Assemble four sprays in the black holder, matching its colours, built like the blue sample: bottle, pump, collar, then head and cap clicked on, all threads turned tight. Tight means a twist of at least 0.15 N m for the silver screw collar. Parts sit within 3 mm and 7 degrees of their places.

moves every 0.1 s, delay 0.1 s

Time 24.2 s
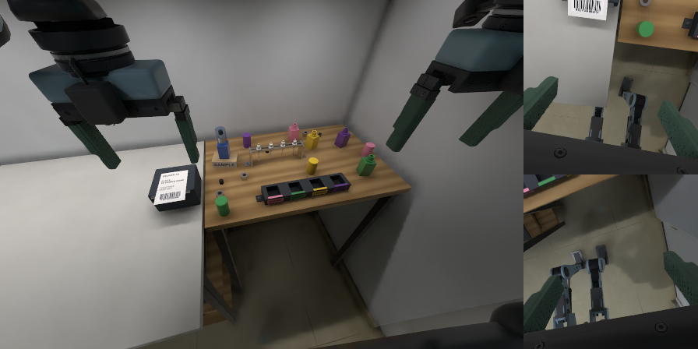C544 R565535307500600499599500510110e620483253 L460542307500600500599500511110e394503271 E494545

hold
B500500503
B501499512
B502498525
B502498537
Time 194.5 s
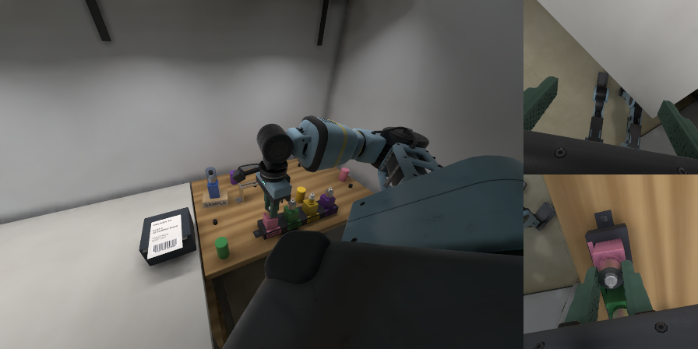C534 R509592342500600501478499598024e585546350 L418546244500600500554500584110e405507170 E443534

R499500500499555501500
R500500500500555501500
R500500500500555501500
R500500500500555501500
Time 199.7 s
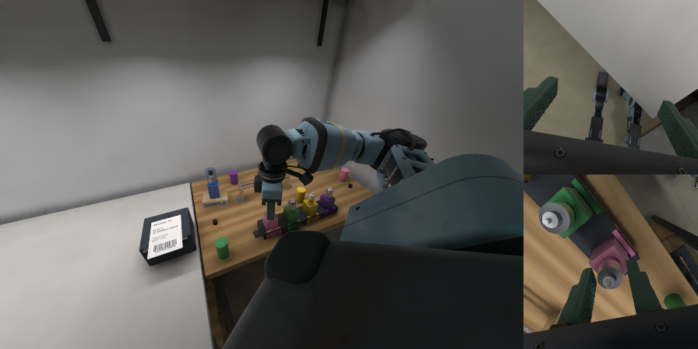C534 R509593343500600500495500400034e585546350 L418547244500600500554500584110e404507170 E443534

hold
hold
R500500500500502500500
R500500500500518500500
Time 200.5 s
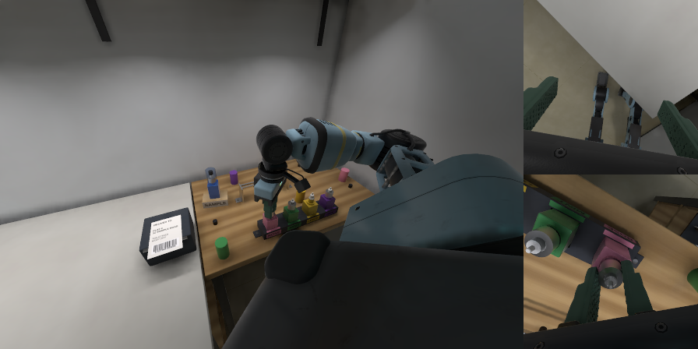C534 R509593343500600500440500420024e585547351 L418547244500600500554500584110e405507170 E443534

R500500500500554501500
R500500500500555501500
R500500500500555500500
R500500500499554500500
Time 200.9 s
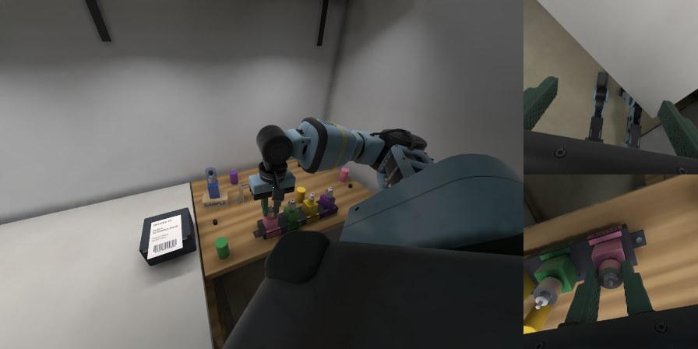C534 R509593343500600500401500489024e585547351 L418547244500600500554500584110e404507170 E443534

R500500500499554501500
R500500499500555501500
R500500499500554500500
R500500500499554500500
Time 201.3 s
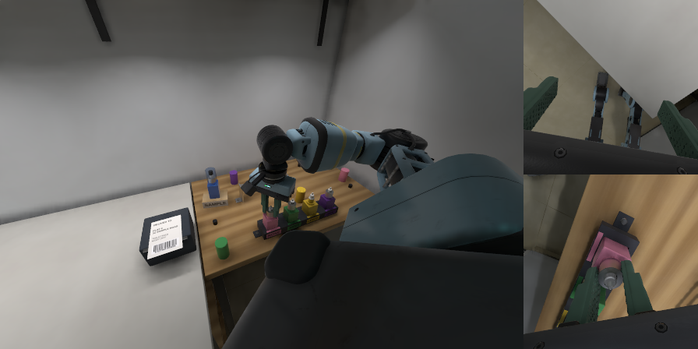C534 R509593343500600501424500564024e585547350 L418547244500600500554500584110e404507170 E443534

R500500500499554500500
R500500500500554501500
R499500499500554501500
R499500500500554500500
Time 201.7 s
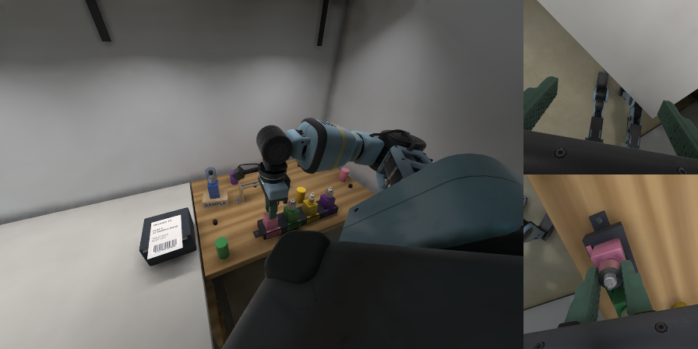C534 R509593343500600500494500600024e585547350 L418547244500600500554500584110e404507170 E443534

R499500500499554500500
R500500500499554501500
R500500500500554501500
R500500500500554501500
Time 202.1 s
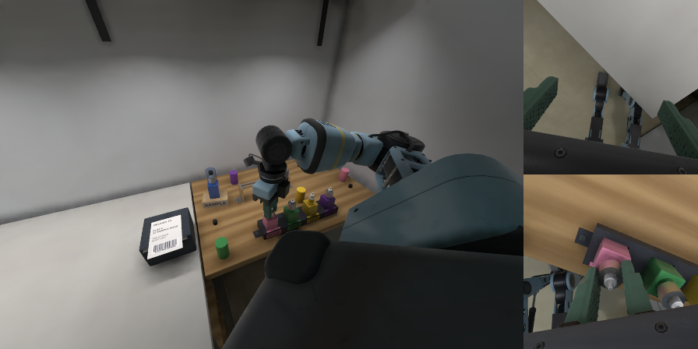C534 R509593343500600500568500573024e585547350 L418547244500600500554500584110e404507170 E443534

R499500500500554501500
R499500500500555500500
R499501500500555500500e500498501
R500500500500555501500
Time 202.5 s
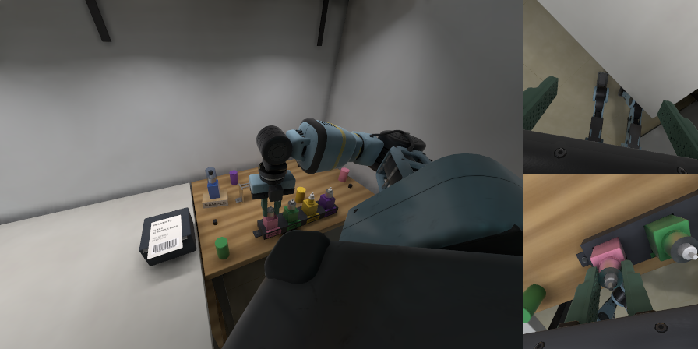C534 R509593343501600500600499501024e584547351 L418547244500600500554500584110e404507170 E443534

R500500500500554501500
R500501500500544501500
R500501500500532500500
R500501500500526500500
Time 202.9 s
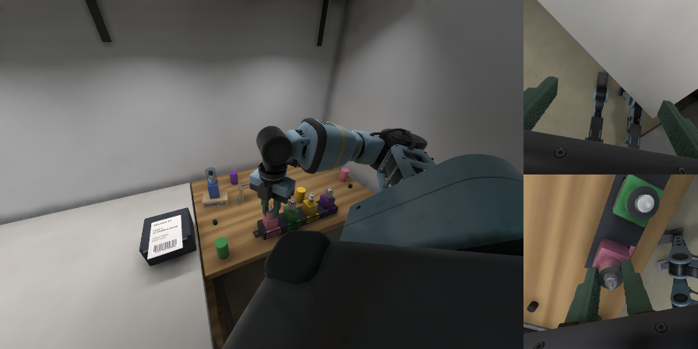C534 R509593343500600500577500436024e585546350 L418547245500600500554500584110e404507170 E443534

R500500500500524500500
R500500500500516500500
R500500500500506500500
R500500500500502500500
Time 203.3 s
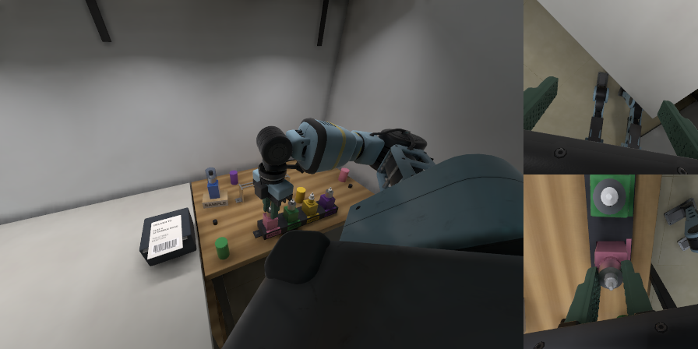C534 R509593343500600500557500418024e585547350 L418547244500600500554500584110e404507170 E443534

hold
R500500500500501500510
hold
hold
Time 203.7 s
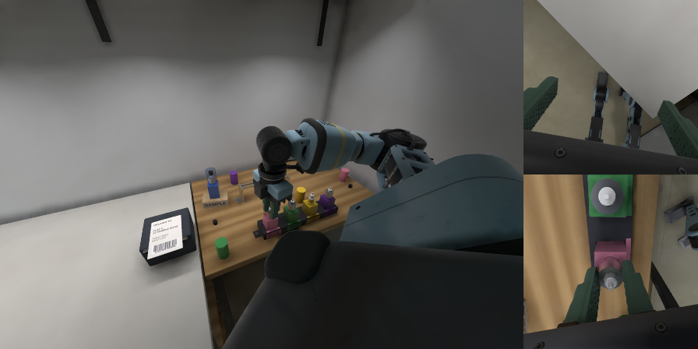C534 R509593343500600500556500417034e585547350 L418547244500600500554500584110e404507170 E443534

hold
hold
R500495500
R500489500
R500482501
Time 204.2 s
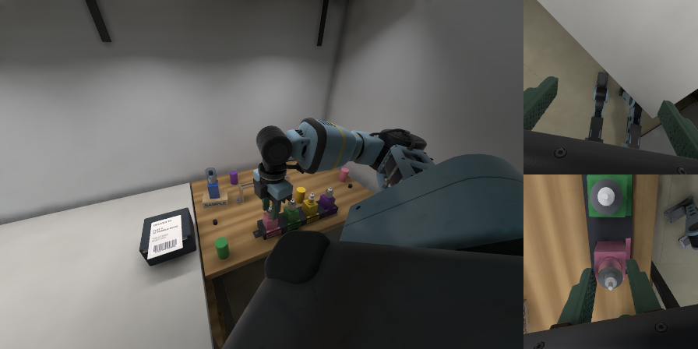C534 R509592343500600500556500417034e585547351 L418547244500600500554500584110e404507170 E443534

R499477502500500500510
R494478510500499501500
R488482521499497501500
R481487532499495501500e476516508
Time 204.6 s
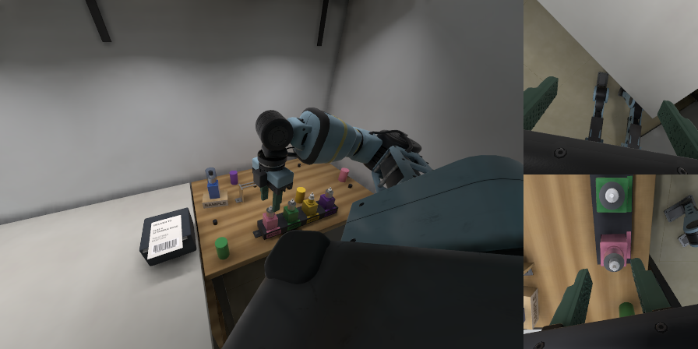C534 R507583346499600500557500418044e580551353 L418547245500600500554500584110e404507170 E443534

R474491539499494501500e470509510
R470495542499494501500e467503510
R467499542499494501500e465499509
R465502540500494502500e467496507
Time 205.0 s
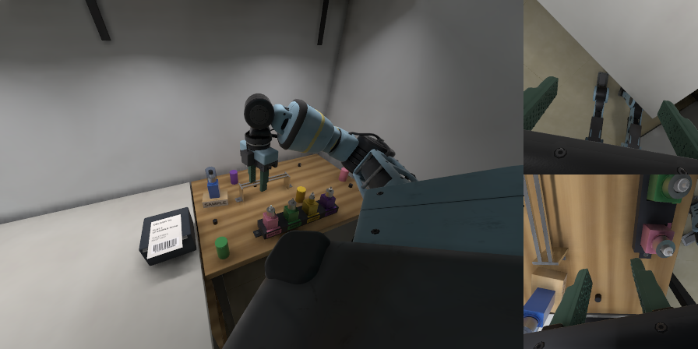C534 R496579362498600497564499423044e566552356 L418546244500600500554500584110e405506170 E443534

R463505538500493502500e464496506
R461507536499493502500e461498504
R459509533499494502500e456499502
R457512531500494502500e453501499
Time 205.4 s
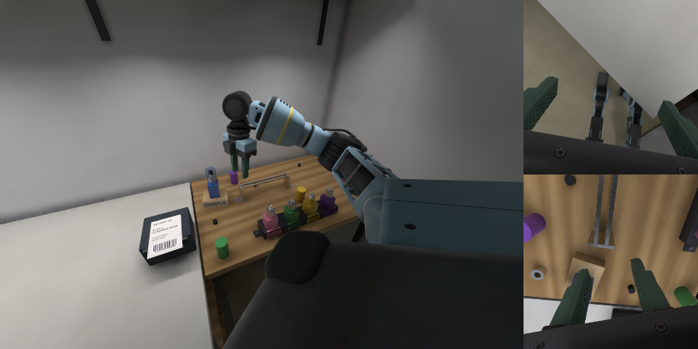C534 R480581378496600494571499429044e549551358 L418546244500600500554500584110e405507170 E443534

R457516528500494502500e451502496
R458520524500494502500e452501493
R458523522500494502500e450499489
R464528518500495501500e454499487
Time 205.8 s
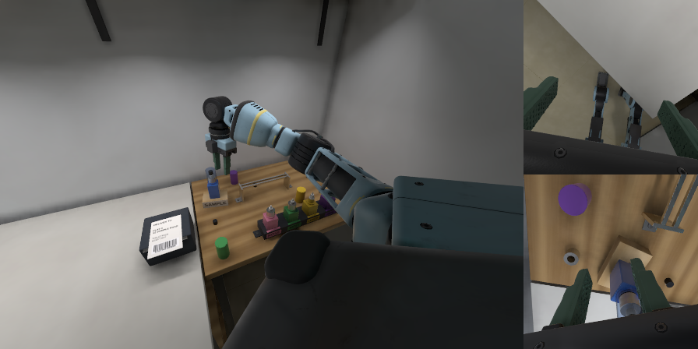C534 R461588390494600492577499436044e526551355 L418547244500600500554500584110e405507170 E443534

R472531513500497501500
R482527508501498501500
R491521504
R498513502
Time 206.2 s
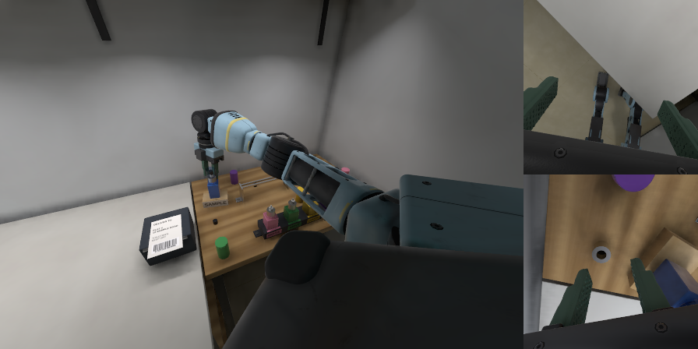C534 R451599394494599491580500440044e514552351 L418546244500600500554500584110e405506170 E443534

hold
hold
hold
R498504502
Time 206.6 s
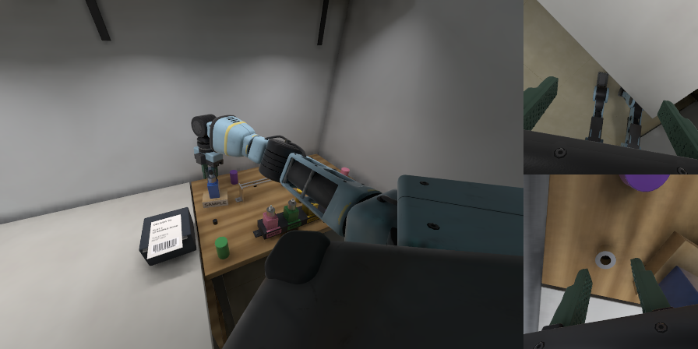C534 R451601395493599492580500440044e515553351 L418546244500600500554500584110e405507170 E443534

R497508503
R497513502
R498517501
R499517501
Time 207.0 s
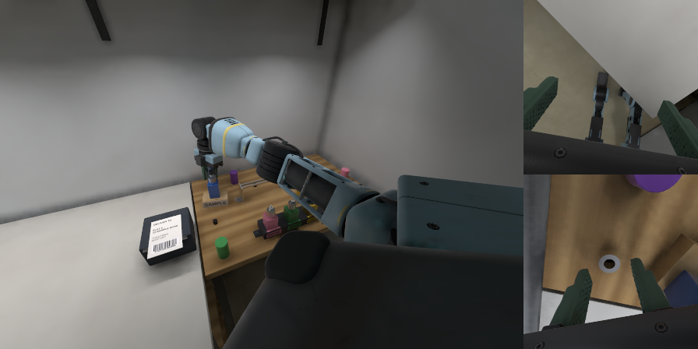C534 R450606395493599492580500440044e512554350 L418546244500600500554500584110e405507170 E443534

R500513501
R500508500
R500504500
hold
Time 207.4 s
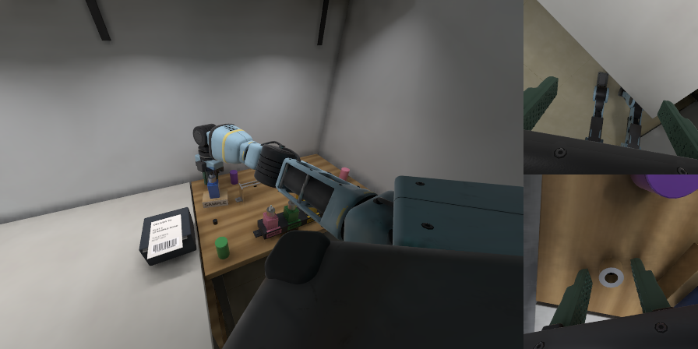C534 R450611396493599492580500440044e511556349 L418546244500600500554500584110e405507170 E443534

hold
R500500500500500500460
R500500500500500500460
R500500500500500500465
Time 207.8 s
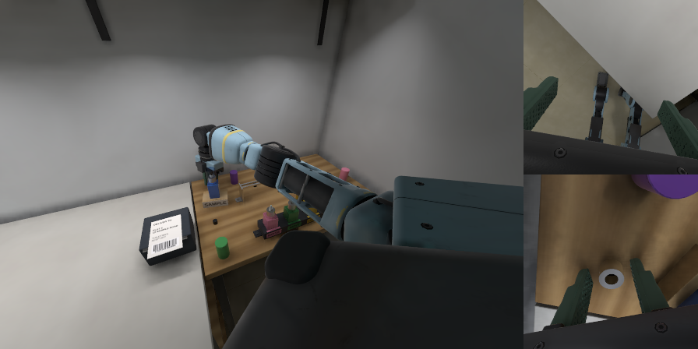C534 R450611396493599492580500440028e511556349 L418546244500600500554500584110e405507170 E443534

hold
hold
hold
R500494499
R503486498500499500500
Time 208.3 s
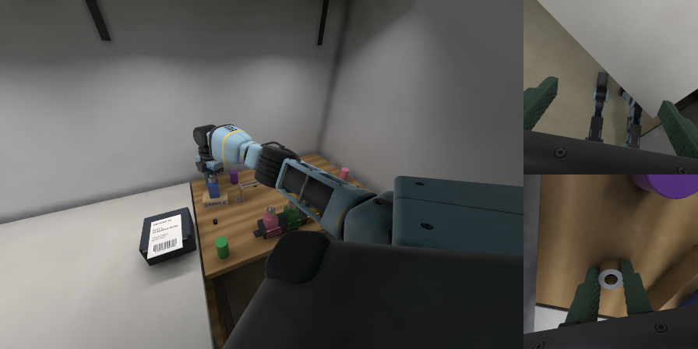C534 R450610396493599492580500440024e512556349 L418546244500600500554500584110e405507170 E443534

R512476495500496500500
R522470492500491500500
R533469487500487499500
R540472483499484499500e550496514
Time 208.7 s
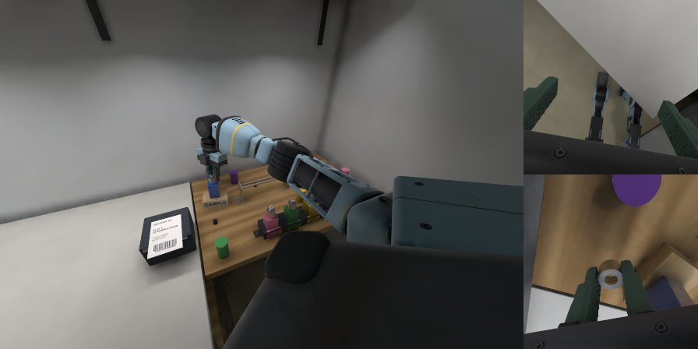C534 R458598392495600492587501450024e525555355 L418546244500600500554500584110e405507170 E443534

R544475481499482500500
R546478480499481500500
R546482480499482499500
R546483481499482499500
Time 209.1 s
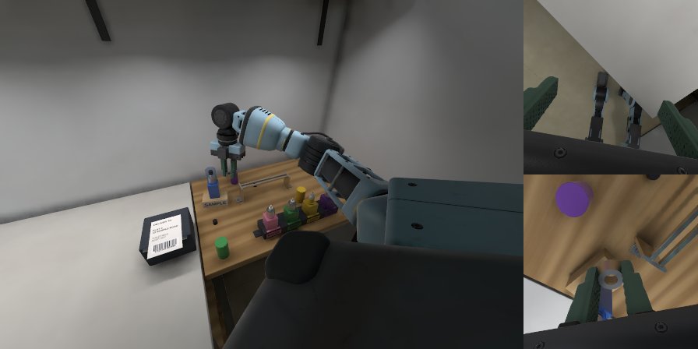C534 R477589384497600491597501475024e547553358 L418546244500600500554500584110e405507170 E443534

R546485481499481499500
R546486481499481499500
R546488481499481499500
R546489481499481500500
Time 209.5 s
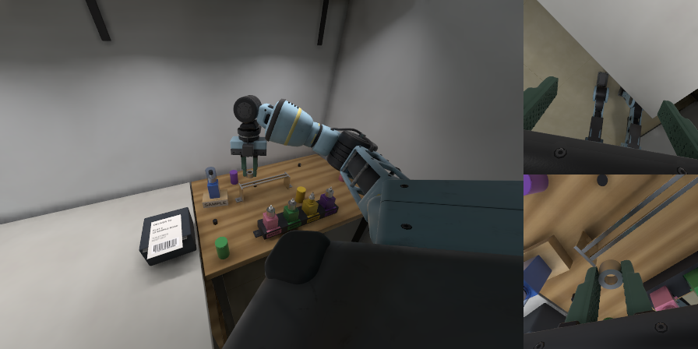C534 R497582376500600490600500502024e567549357 L418546244500600500554500584110e405507170 E443534

R545490481499481500500
R545492481499482499500
R546493481500482499500
R545494481500481500500
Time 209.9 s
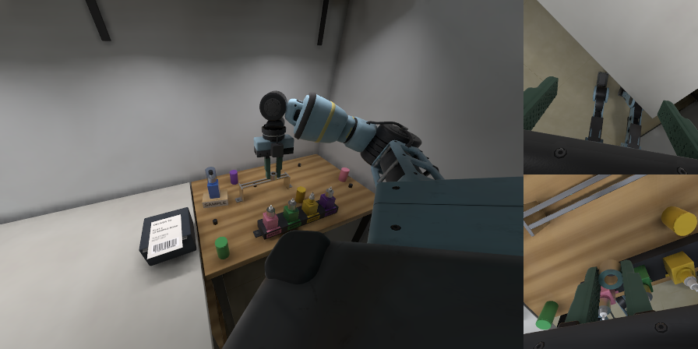C534 R517579367503600491596500529024e587542350 L418546244500600500554500584110e405507170 E443534

R545496481499481500500e543478473
R544499482499482500500e540480470
R541503483499484500500e536483469
R535507485499486499500
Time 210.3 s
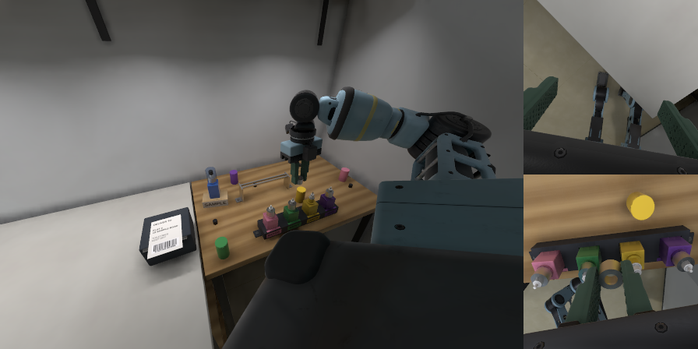C534 R535578359505600491584500554024e604533337 L418546244500600500554500584110e405507170 E443534

R523510490500490499500
R511511496500495500500
R504507499
hold
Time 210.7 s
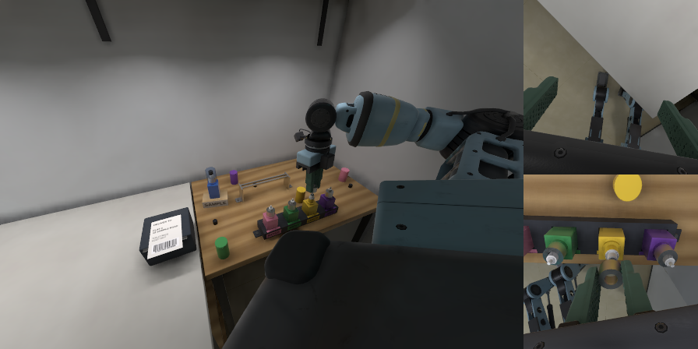C534 R542582357506599492579500562024e610530331 L418547244500600500554500584110e405507170 E443534

hold
hold
R500502501
R501504501
R501508501
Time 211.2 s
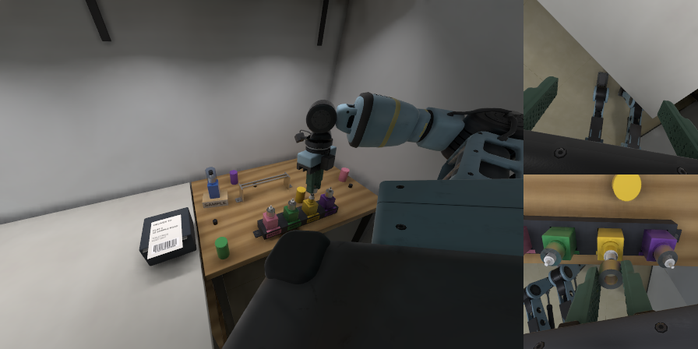C534 R542583357506599492579500561024e610530331 L418546244500600500554500584110e405507170 E443534

R501512500
R500514500
R500513500
R500511500
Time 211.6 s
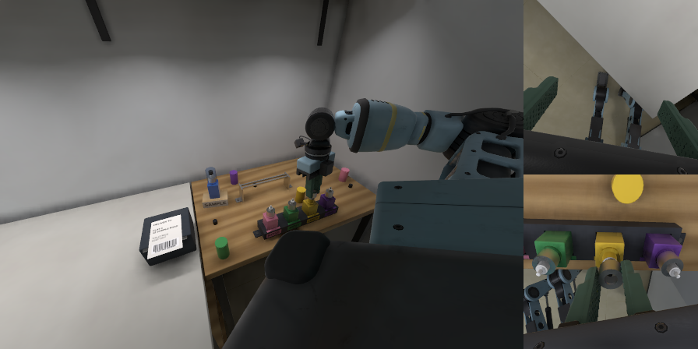C534 R542588357506599492579500561024e610530331 L418546244500600500554500584110e405507170 E443534

R500508500
R500505500
R500505500
hold
